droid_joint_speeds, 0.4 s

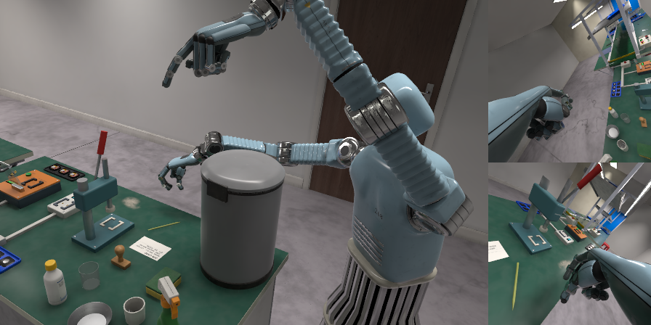R joints 30 64 -3 78 44 -62 29, 615 -532 121, -5 6 -100, 90 -44 -7, 30, tips 16 66 127, 25 112 127, 6 113 127, -9 63 72, -21 61 63. L joints 141 31 -61 37 73 -98 35, 599 -1 661, 0 0 -100, -100 0 0, 0, tips 34 -119 86, 32 -167 127, 6 -63 69, -9 -58 63, -21 -58 57. Torso joints 329. Camera 732 729 840, -27 -86 -43, -96 27 6

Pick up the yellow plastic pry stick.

[0.04, -0.06, -0.04, 0.01, -0.11, -0.02, 0.12, 0.72, 0.000, 0.000, 0.000, 0.000, 0.000, 0.000, 0.000, 0.000, 0.000, 0.000, 0.000, 0.000, 0.000, 0.000, 0.000, 0.00, 0.00, 0.00, -0.01, 0.00, 0.00, -0.01, 1.00, 0.000, 0.000, 0.000, 0.000, 0.000, 0.000, 0.000, 0.000, 0.000, 0.000, 0.000, 0.000, 0.000, 0.000, 0.000, 0.000]
